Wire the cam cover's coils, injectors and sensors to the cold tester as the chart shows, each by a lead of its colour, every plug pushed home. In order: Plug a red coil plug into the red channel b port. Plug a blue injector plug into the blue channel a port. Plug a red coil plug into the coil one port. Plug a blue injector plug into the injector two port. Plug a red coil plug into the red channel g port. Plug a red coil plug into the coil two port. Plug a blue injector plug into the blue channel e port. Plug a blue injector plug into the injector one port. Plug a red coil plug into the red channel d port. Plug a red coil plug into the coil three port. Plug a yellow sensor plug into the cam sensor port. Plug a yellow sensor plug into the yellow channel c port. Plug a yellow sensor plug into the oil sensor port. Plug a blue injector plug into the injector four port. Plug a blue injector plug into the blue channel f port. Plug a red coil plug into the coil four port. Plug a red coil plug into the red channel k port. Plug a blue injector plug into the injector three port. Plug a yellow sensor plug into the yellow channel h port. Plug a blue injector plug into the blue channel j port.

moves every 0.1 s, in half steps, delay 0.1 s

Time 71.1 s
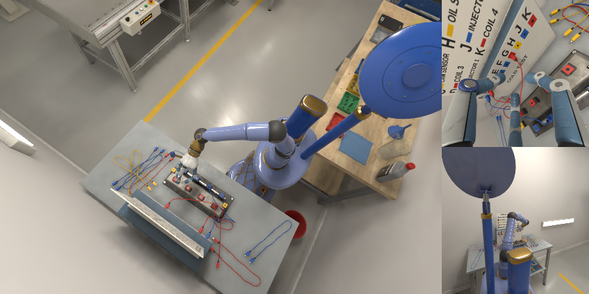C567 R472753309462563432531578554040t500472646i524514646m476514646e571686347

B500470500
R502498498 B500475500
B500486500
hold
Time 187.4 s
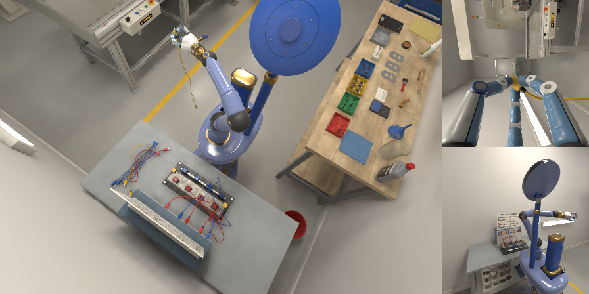C567 R459687476433514573472586458013t500486646i513507647m487508647e535687358

hold
hold
hold
hold
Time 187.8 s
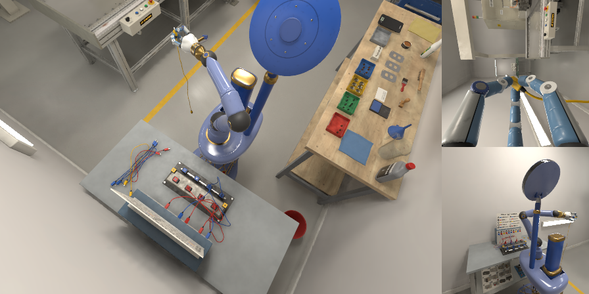C567 R459687476433514573472586458013t500486646i513507647m487508647e535687358

hold
hold
hold
hold
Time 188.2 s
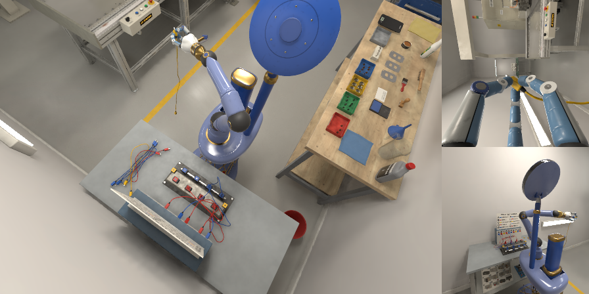C567 R459687476433514573472586458013t500486646i513507647m487508647e535687358

hold
hold
hold
hold
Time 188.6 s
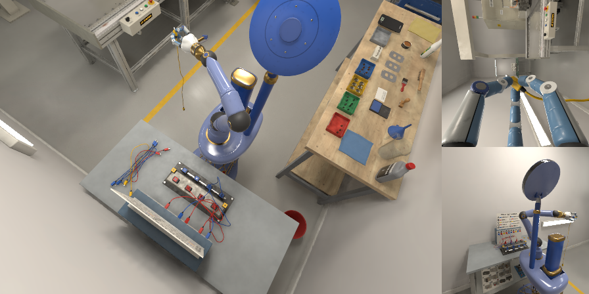C567 R459687476433514573472586458013t500486646i513507647m487508647e535687358

hold
hold
hold
hold
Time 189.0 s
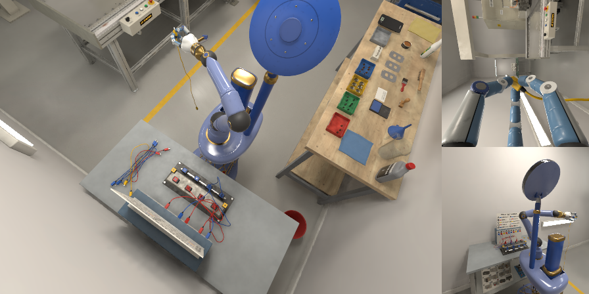C567 R459687476433514573472586458013t500486646i513507647m487508647e535687358

hold
hold
hold
hold
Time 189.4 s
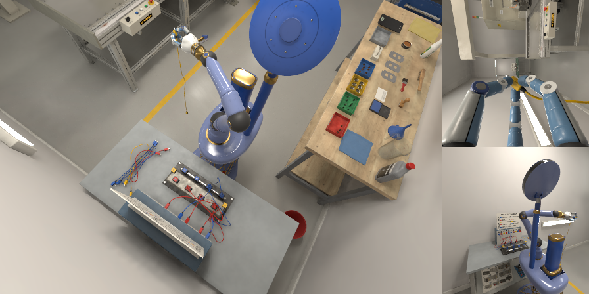C567 R459687476433514573472586458013t500486646i513507647m487508647e535687358

hold
hold
hold
hold
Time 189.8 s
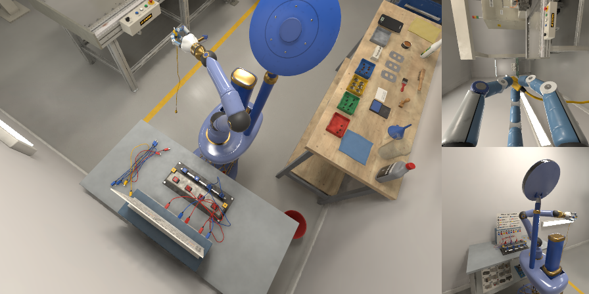C567 R459687476433514573472586458013t500486646i513507647m487508647e535687358

hold
hold
hold
hold
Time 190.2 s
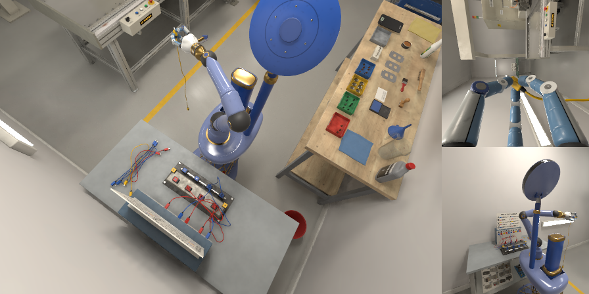C567 R459687476433514573472586458013t500486646i513507647m487508647e535687358

hold
hold
hold
hold
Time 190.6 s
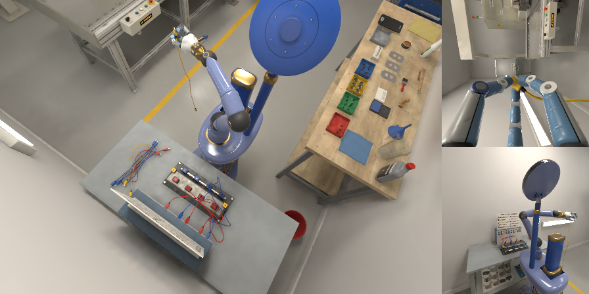C567 R459687476433514573472586458013t500486646i513507647m487508647e535687358

hold
hold
hold
hold
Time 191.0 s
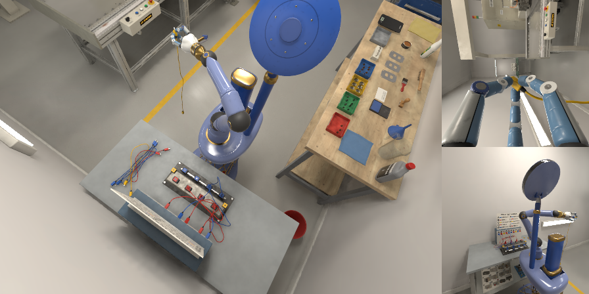C567 R459687476433514573472586458013t500486646i513507647m487508647e535687358

hold
hold
hold
hold
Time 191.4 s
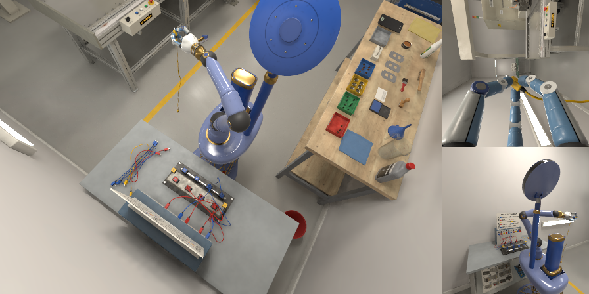C567 R459687476433514573472586458013t500486646i513507647m487508647e535687358

hold
hold
hold
hold
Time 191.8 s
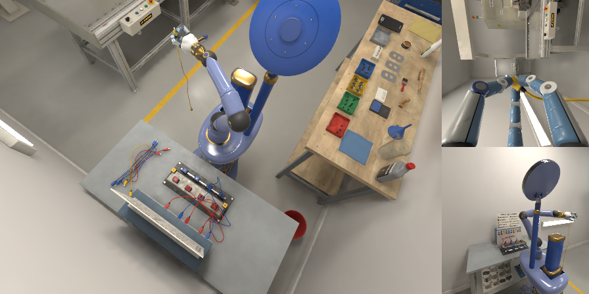C567 R459687476433514573472586458013t500486646i513507647m487508647e535687358

hold
hold
hold
hold
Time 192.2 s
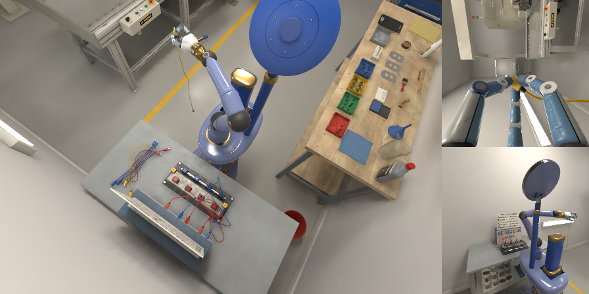C567 R459687476433514573472586458013t500486646i513507647m487508647e535687358

hold
hold
hold
hold
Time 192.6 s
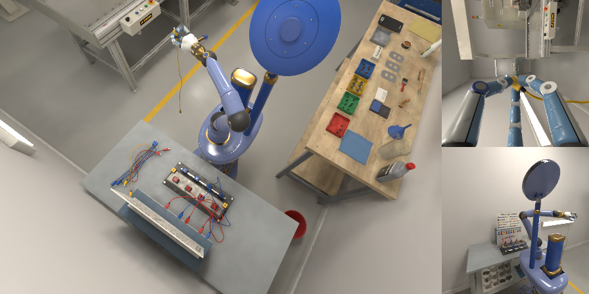C567 R459687476433514573472586458013t500486646i513507647m487508647e535687358

hold
hold
hold
hold
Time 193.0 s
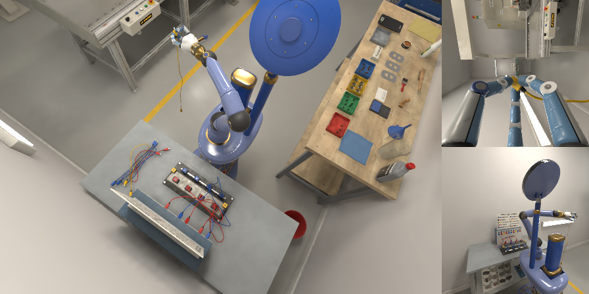C567 R459687476433514573472586458013t500486646i513507647m487508647e535687358

hold
hold
hold
hold
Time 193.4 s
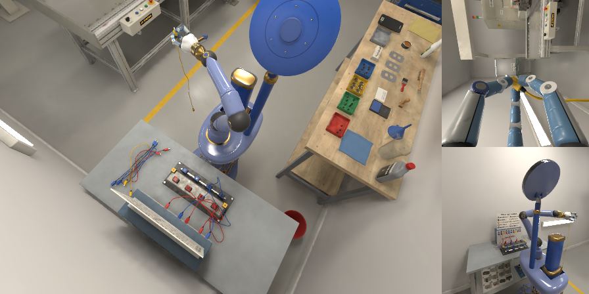C567 R459687476433514573472586458013t500486646i513507647m487508647e535687358

hold
hold
hold
hold
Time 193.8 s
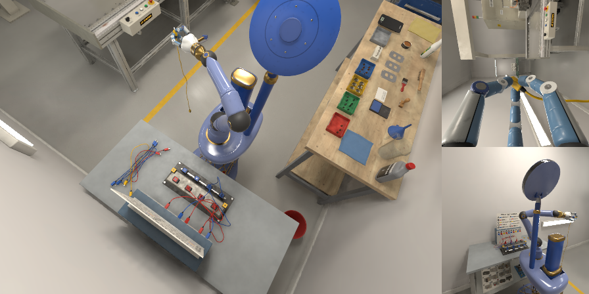C567 R459687476433514573472586458013t500486646i513507647m487508647e535687358

hold
hold
hold
hold
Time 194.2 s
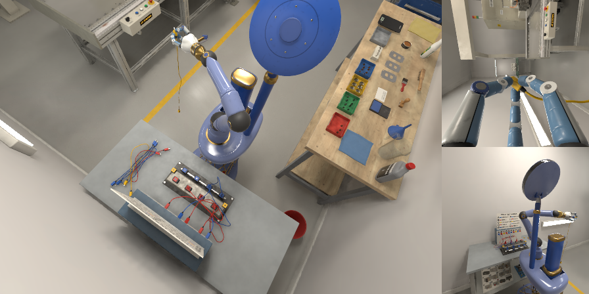C567 R459687476433514573472586458013t500486646i513507647m487508647e535687358

hold
hold
hold
hold
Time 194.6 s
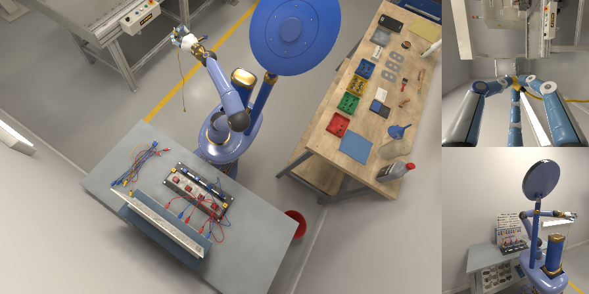C567 R459687476433514573472586458013t500486646i513507647m487508647e535687358

hold
hold
hold
hold
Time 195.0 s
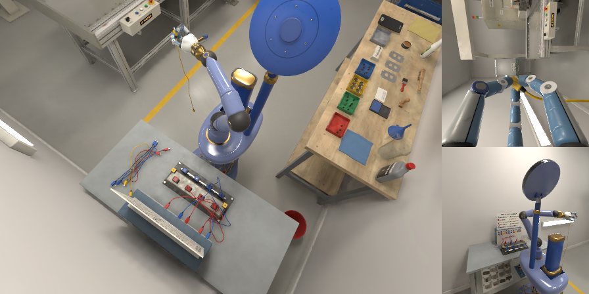C567 R459687476433514573472586458013t500486646i513507647m487508647e535687358

hold
hold
hold
hold
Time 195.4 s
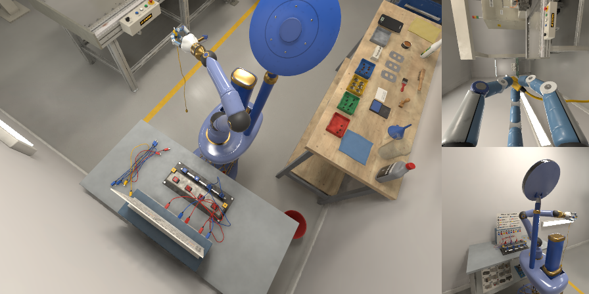C567 R459687476433514573472586458013t500486646i513507647m487508647e535687358

hold
hold
hold
hold
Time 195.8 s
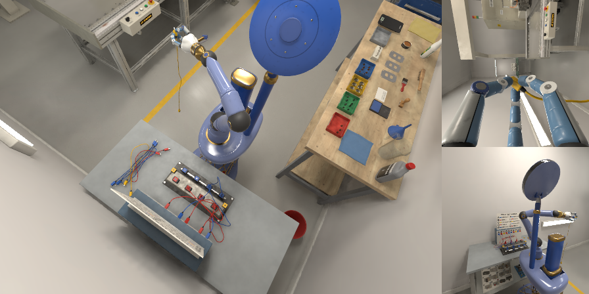C567 R459687476433514573472586458013t500486646i513507647m487508647e535687358

hold
hold
hold
hold
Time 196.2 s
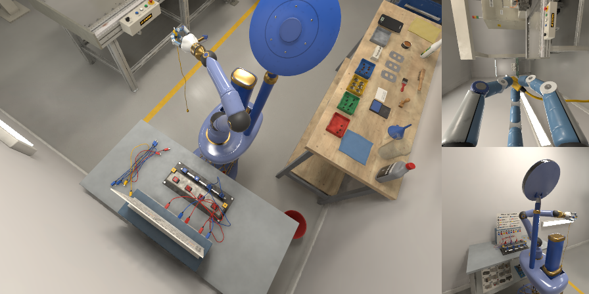C567 R459687476433514573472586458013t500486646i513507647m487508647e535687358

hold
hold
hold
hold
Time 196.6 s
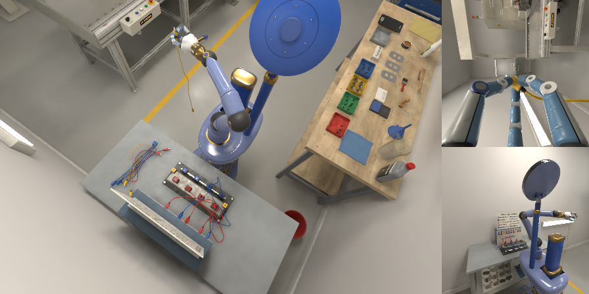C567 R459687476433514573472586458013t500486646i513507647m487508647e535687358

hold
hold
hold
hold
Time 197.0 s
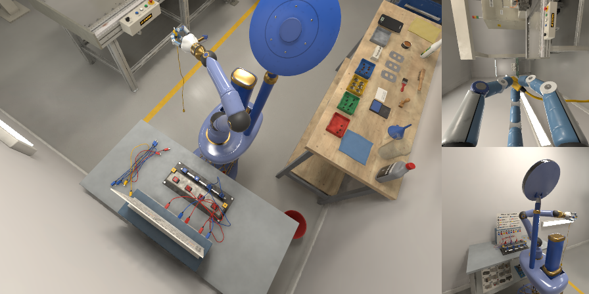C567 R459687476433514573472586458013t500486646i513507647m487508647e535687358

hold
hold
hold
hold
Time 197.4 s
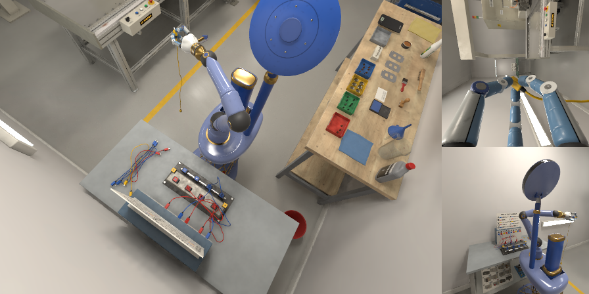C567 R459687476433514573472586458013t500486646i513507647m487508647e535687358

hold
hold
hold
hold
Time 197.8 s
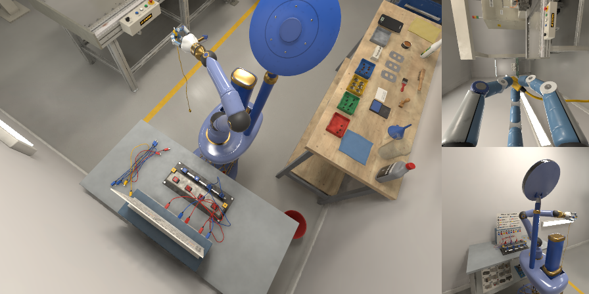C567 R459687476433514573472586458013t500486646i513507647m487508647e535687358

hold
hold
hold
hold
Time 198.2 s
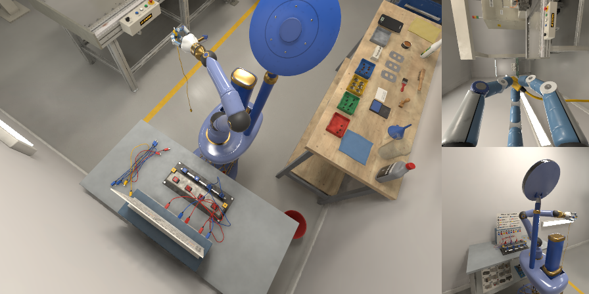C567 R459687476433514573472586458013t500486646i513507647m487508647e535687358

hold
hold
hold
hold
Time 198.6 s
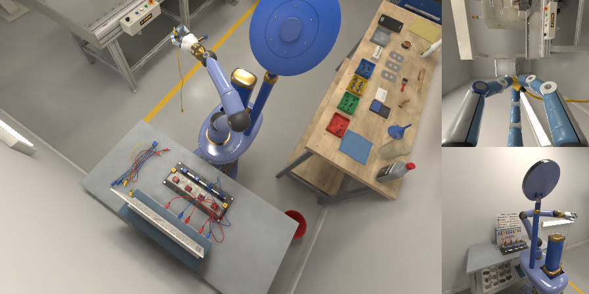C567 R459687476433514573472586458013t500486646i513507647m487508647e535687358

hold
hold
hold
hold
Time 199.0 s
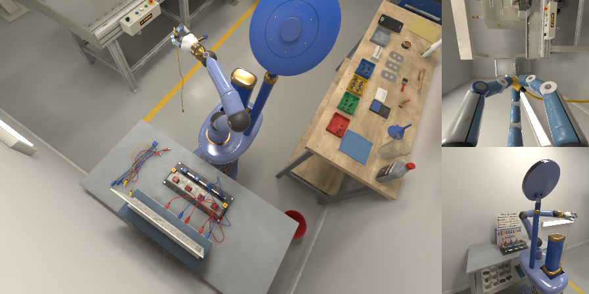C567 R459687476433514573472586458013t500486646i513507647m487508647e535687358

hold
hold
hold
hold
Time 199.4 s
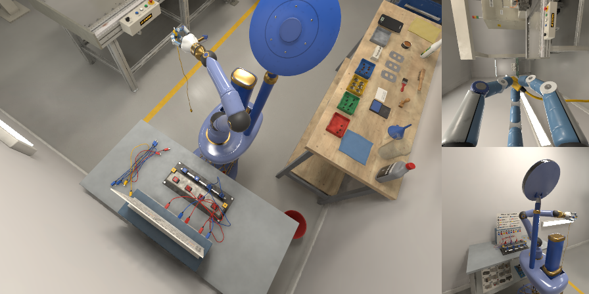C567 R459687476433514573472586458013t500486646i513507647m487508647e535687358

hold
hold
hold
hold
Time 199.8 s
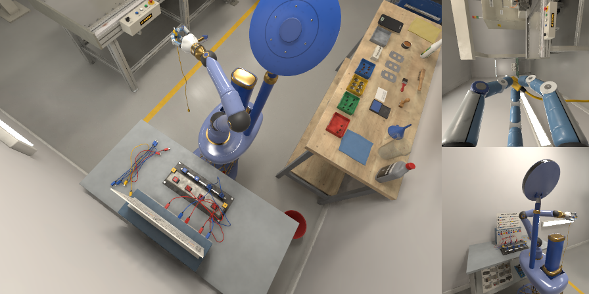C567 R459687476433514573472586458013t500486646i513507647m487508647e535687358

hold
hold
hold
hold
